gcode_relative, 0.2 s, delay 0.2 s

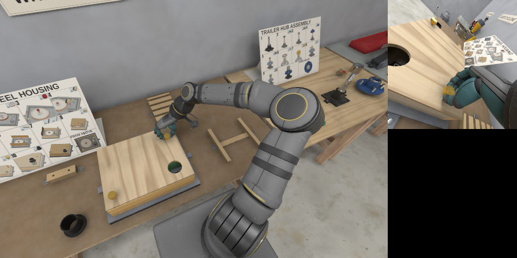R 449 40 900, 0 -1 -100, 26 97 0, 17, tips 12 24 104, 18 54 105, 4 54 104. Base. Camera 9 126 1483, 57 -26 -78, -41 -91 0

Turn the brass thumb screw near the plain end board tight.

G91 G1 X-0.9 Y-0.5 Z0.2 A-0.1 B-0.1 C-15.4 S2.1
